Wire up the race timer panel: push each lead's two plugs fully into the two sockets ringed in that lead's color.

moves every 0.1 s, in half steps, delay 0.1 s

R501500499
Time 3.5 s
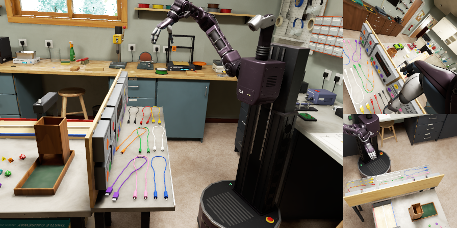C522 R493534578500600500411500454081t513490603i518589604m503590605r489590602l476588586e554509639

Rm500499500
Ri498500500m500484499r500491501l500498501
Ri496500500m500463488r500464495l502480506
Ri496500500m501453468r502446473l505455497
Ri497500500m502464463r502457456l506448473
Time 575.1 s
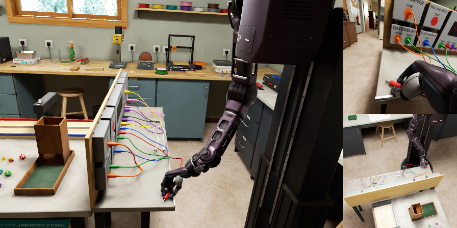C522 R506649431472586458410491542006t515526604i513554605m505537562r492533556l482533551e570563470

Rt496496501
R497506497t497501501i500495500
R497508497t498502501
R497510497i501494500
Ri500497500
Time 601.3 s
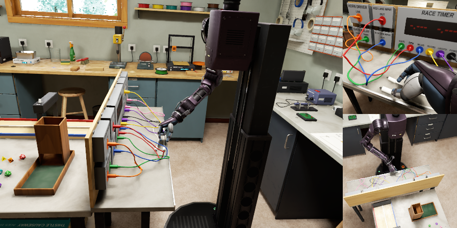C522 R500641519494583444400491498010t512524605i513555605m505537563r492534555l482533550e564580592

hold
hold
hold
hold
R499506489500504500500t500501500
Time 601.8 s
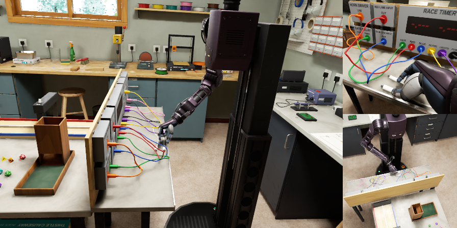C522 R500642518494583444400491497010t512524605i513555605m505537563r492534555l482533550e564580591

R500512482501506499500t501506499i501495499m500500499r500500499e503510479
R503518476501506499500t500501500i499500500m499500500r499500500
R500518476500504500500t500506499i500495499m500500499r500500499
R496516480t500498500i500501500m500500501r500500501
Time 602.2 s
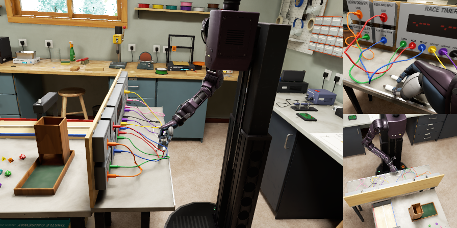C522 R501644516493583444400491499005t513527604i513553605m505537562r492534555l482533550e564581588

R491512489i500501500
R488512495
R491514498
R497514497m500500499
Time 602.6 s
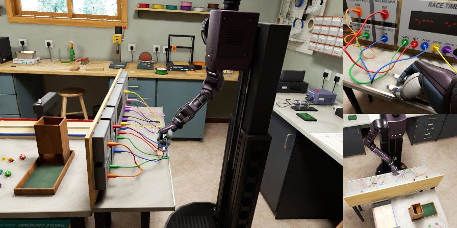C522 R499647513492583444400491501007t513525604i513553605m505537563r492534556l482533550e564583584

R499514499
hold
Rt498499501
R500506497t497498501
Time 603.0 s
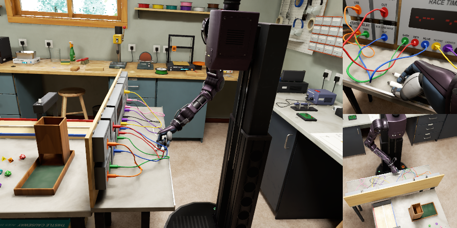C522 R499649513492582444400491501006t515526604i513554605m505537562r492534556l482533550e564584582

Rt496498501
hold
R500508497t497503501i500497501
R500512497
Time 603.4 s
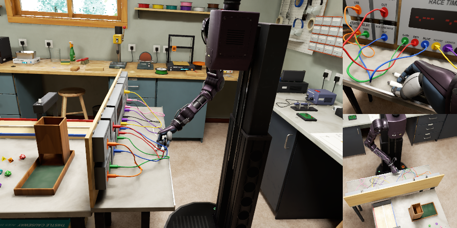C522 R499649513493582444400491501006t515527604i513554605m505537562r492534556l482533550e564584582

R500516497t497503500i500496500
hold
Rt497506498i501491497m500500499r500500499l500500499
Rt497511496i502486495m500500497r500500497l501500498
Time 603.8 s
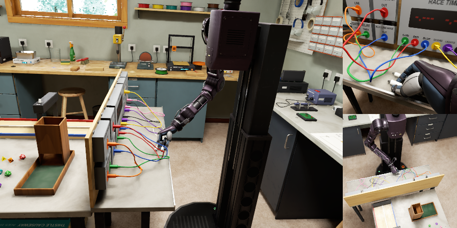C522 R499649513492582443400491500002t517530604i513553606m505537562r492534556l482533550e564584582

R499510499t498513495i503484494
R500498500t498513495m500500497l501500498
R499482504t497513495m500500497r500500498l500500498
R498462509t497511496i501487495r500500498
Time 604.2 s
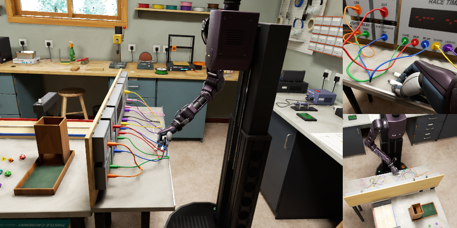C522 R499649513492582444400491501000t517531604i514551605m505537559r492534553l482533548e564584582

R500450518500504500500t498507498i500491497m500500497r500500498l500500498
R506444532500516500500t500505498i500493498r500500498
R510442543500528500500m500500498r500500498l500501498e550476523
R511442550500536500500t501508498i501492498m500501498r500501498e564474512
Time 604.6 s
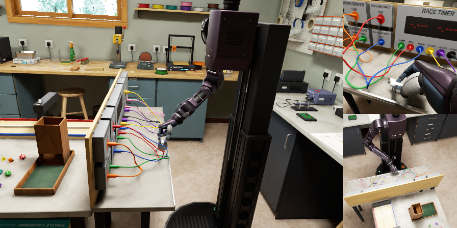C522 R499640517490583444400491505001t514530604i513551605m505537556r492533551l482533546e566581589

R510442557500540500500t501510497i501491497
R509448559500542497500t501511496i502489496r500501499l500501499
R508454560498542496500t501512496i502488496m500500499r500501499l500501499
R504466559495540493500t501514495i502487495
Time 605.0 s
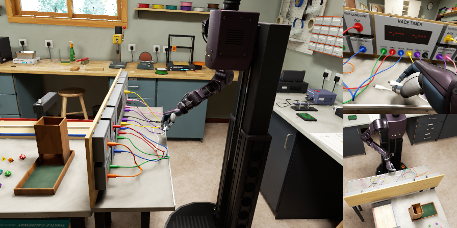C522 R501629529477583449405492530001t515531604i513551605m505538554r492534549l482534544e579575590

R499474561494538492500i502486495r500501499
R495482560492538488500l500500499e520486504
R494488561491538486500t500512496i502488496e512490508
R492490560489538488500t500510496i502489496r499501499e509490508
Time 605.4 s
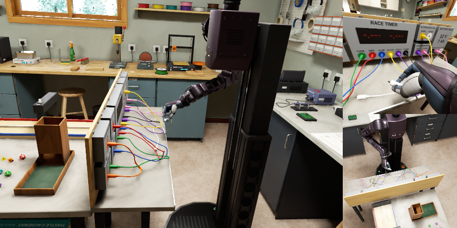C522 R502623540469582452415498552001t516531604i513551605m505538553r492535548l482535543e587571590

R495490560489538488500t500506498i501494498
R495488557489536485500l500500501
R495490551491532486500t500506498m500500501r500500501
R495494539494524492500
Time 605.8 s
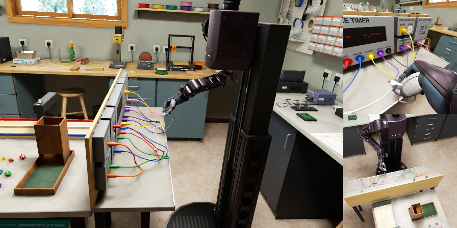C522 R501620554464582455434512574001t516531604i513551605m505538553r491536547l481535543e589569592

R497496524497516495500
hold
hold
hold
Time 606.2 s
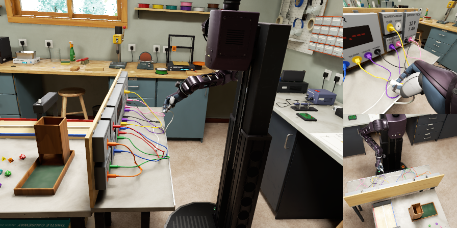C522 R500619560462582456444518581001t516531604i513551605m506538554r491536548l481535544e589569592

B500498500
B500492500
B500483500
R497502503 B500473500
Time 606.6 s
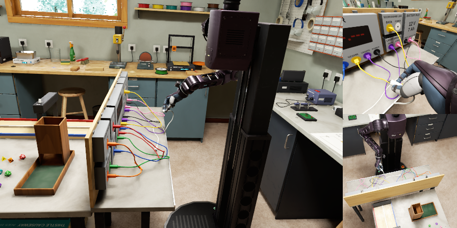C522 R500619562462582457444517581002t516531604i513551605m506538554r491536548l481535544e589569593

B500463500
B500455500
B501449500
B501446500
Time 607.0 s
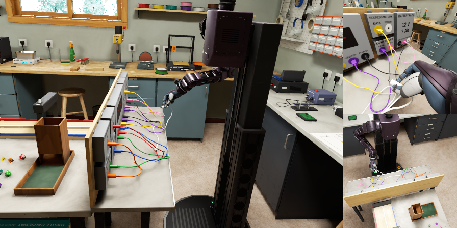C522 R499619579462582457444517581001t516531604i513551605m506538554r491536548l481535544e588569608

B500442501
B500441501
B500443500
B500446500
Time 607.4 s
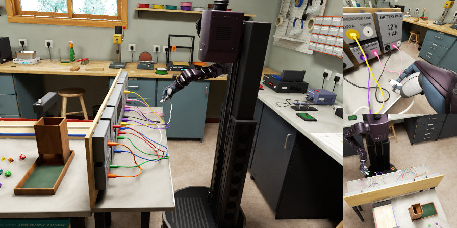C522 R496619604462582456444517581001t516531604i513551605m506538554r491536548l481535544e585569632

B500449500
B501456500
B501464500
B500473500
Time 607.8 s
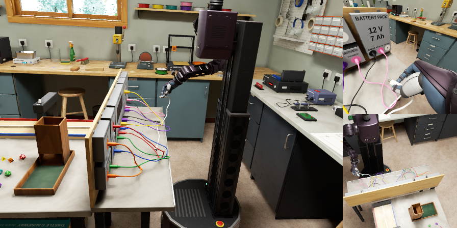C522 R495620624462582456444518581001t516531604i513551605m506538554r491536548l481535544e584569654

B500482500
B500492500
hold
hold
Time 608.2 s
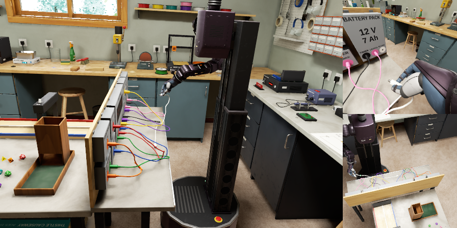C522 R494619631462582456444517581001t516531604i513551605m506538554r491536548l481535544e583569662

hold
hold
hold
hold
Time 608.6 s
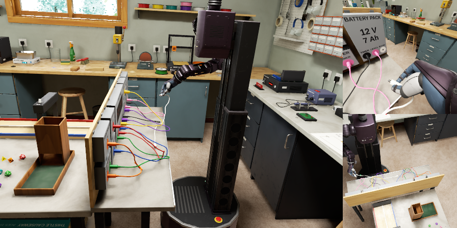C522 R494619630462582456444517581001t516531604i513551605m506538554r491536548l481535544e583569662

hold
hold
hold
hold
R490502505499502499500
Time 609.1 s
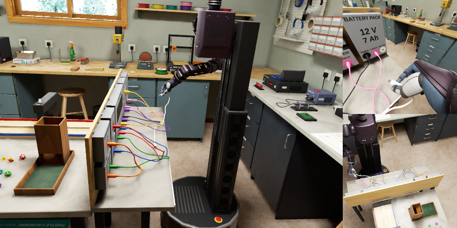C522 R494619630463582456444517581001t516531604i513551605m506538554r491536548l481535544e583569662

R479506511496506499500
R459510522491514495500
R440514532487520494500
R425520543485524492500
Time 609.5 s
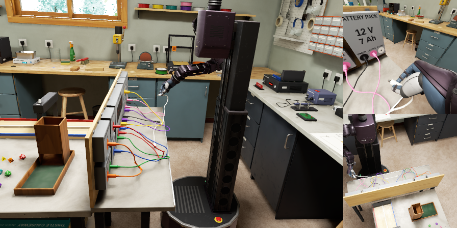C522 R490620633462581455448521583001t516531604i513551605m506538554r491536548l481535544e580571663

R416522546484526491500e424528510
R413522546482528490500t500508498i501492498e418526508
R413522541484526491500t500509497i501491498l501500500e419524501
R419522527485522492500t501511496i502489497m500500499r500500499e424524489
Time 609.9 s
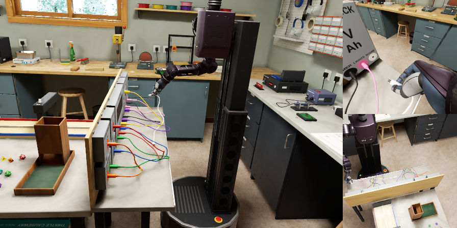C522 R474625642458578453464533587001t516531604i513551605m506538554r491536548l481535544e565577664

R426522512488518495500t501511496i502487496e428522482
R429522501491516495500t500512495i502486495l500500499
R435522495493512496500t500513495i503485494
R440516492494508498500
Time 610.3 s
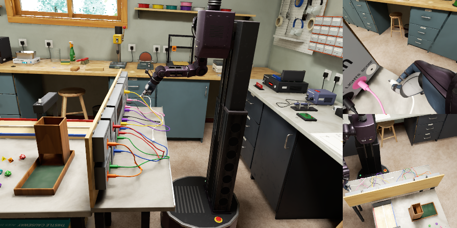C522 R459629646455575452478543588000t517532604i513551606m506538553r491536548l482535543e550581661

R449510492496506499500
R460504494t499511496i501488496
R473502497t498506498i500492498
R486500498t498505498i500494498l500500501
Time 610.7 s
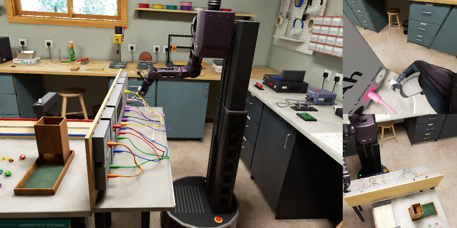C522 R448632645454574452483546587000t518532604i514551605m506538553r491536547l482535543e540583656

R494498498t498504499m500500501r500500501
R499498499
hold
hold
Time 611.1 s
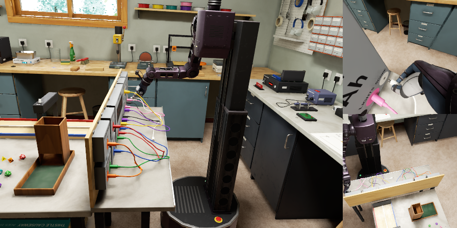C522 R446632645454574452483546587002t517530604i513551605m506538554r491536548l481535543e538583656

hold
Rt500507498m500500501l501499501
hold
R501500499
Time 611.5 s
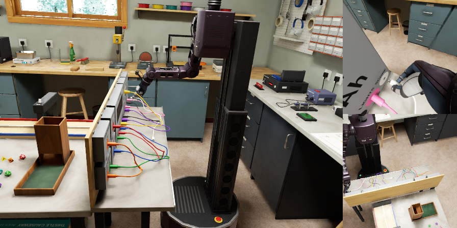C522 R446632645454574452483546587001t517531604i513551605m506537554r491536548l482534544e538583656

hold
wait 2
R493498496
R486496495501498501500
R487498497
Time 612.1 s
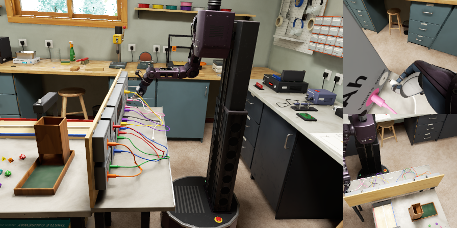C522 R446632645454574452483546587001t517531604i513552605m506537555r491536548l482534544e537583655

hold
hold
R500498497
hold
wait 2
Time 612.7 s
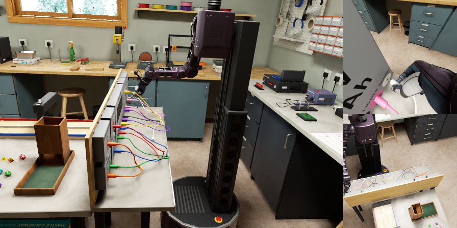C522 R444632644454574452482545587001t517531604i513552605m506537555r491536548l482534544e536583655

hold
R501500496
R498500496
R496500496
R494500498
R494500498
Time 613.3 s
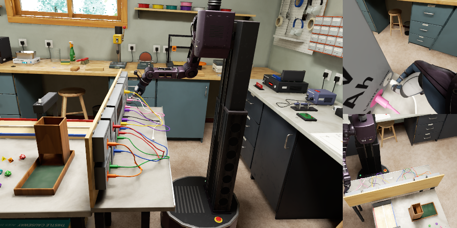C522 R444632644454574452482545587001t517531604i513552605m506537555r491536548l482534544e535583655

R494500498
R494498498
R496498499t500507498i501492498
Rt500509497i501490497m500500499r500500499l500501499
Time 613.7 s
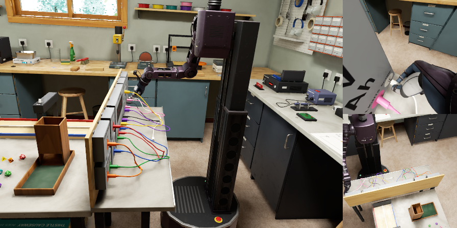C522 R443632644454574452482545587001t516531604i513552605m506537555r491536548l482534544e535583654

Rt500510496i501489497
Rt501512496i502488496
Rt501513495i502486495m500500499
Rt501513495i502485495
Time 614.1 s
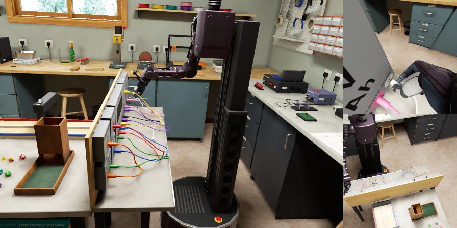C522 R443632644454574452482545587000t516532604i513552606m506537554r492536548l482535543e535583654

hold
R497500497500502500500t501516493i503482493
R497498497500508500500t501517493l500500499
R496498496500512500500t502518492i504481492r500501499
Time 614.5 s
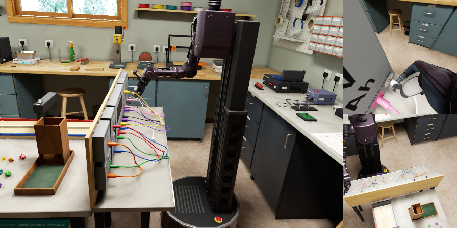C522 R443632644454574452482545587000t516532604i513551606m506537553r492536548l482535543e534584654

hold
R493498496
R488498495i496480491
R488500492t499510496i495489495
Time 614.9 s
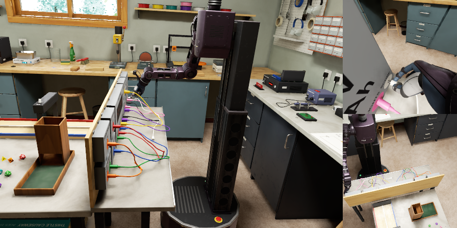C522 R442632644451574454487545588000t516538602i521544604m506537553r492537547l481535542e534584652

R493500496i496489495e492498506
R496500499t500495504i497501502m500499509r500497509l501498508
Rt502497503i499500502
Rt502500502i500498501
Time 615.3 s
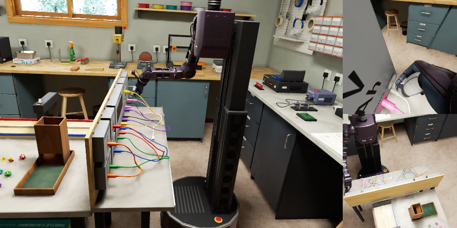C522 R440632643451575454487545588000t510537602i514545604m506537555r492536548l482534544e532584653

R500498497t502504499i501495498r500500502l500500502
Rt502512496i502486495m500500499r500501498l500500499
Rt503515495i503485494m500500497r500500497l500500498
Rt502505498i501494498l501500498
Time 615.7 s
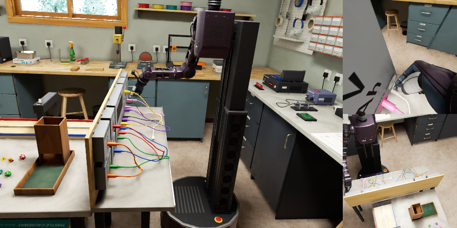C522 R440632643451574454487545588000t511536604i514544605m506536562r492534555l482533550e532584653

R504500501t502503499i501497499r500500499
R513500506500502500500t502496499i500503500m500500501r500500501
R525502511503500503500t501489500i499510500m500500503r500500502l500500501
R534506516509494505500t501487500i499513500
